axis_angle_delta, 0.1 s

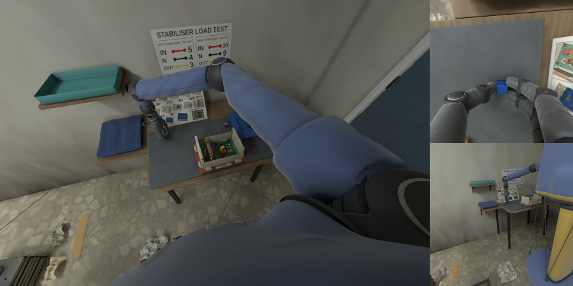R 841 116 824, 5 -10 -99, 98 -16 7, 16, tips 0 -20 176, 15 19 178, -15 19 178. Base. Head -17 53. Camera 130 -24 1586, 57 -18 -80, -29 -96 0

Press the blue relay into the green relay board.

position: 0.0 0.0 0.0; gripper: 0.1; thumb: 0.0 0.5 -0.1; index: 0.0 -0.4 -0.1; middle: 0.0 -0.4 -0.1
base: 0.0 0.0 0.0
head: -0.1 0.0
